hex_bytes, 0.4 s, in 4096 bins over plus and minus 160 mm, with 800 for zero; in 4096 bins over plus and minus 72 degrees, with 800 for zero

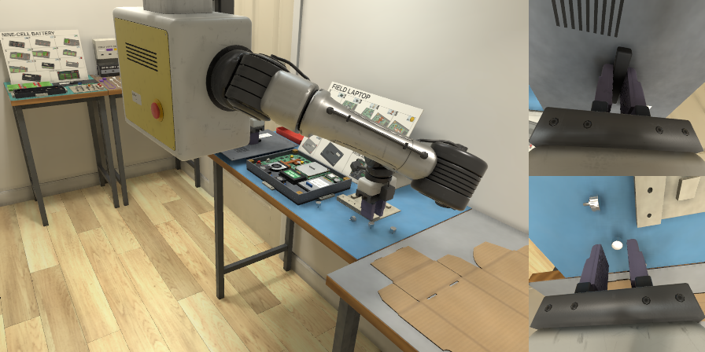R 314 570 971, 0 100 0, 83 0 55, 27. L -29 588 1530, 0 100 0, -54 0 84, 14. Base. Camera 624, 1 44 90, 100 -3 0

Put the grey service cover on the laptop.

800800800800800800B628E74255E0802801A8BFFF800800800
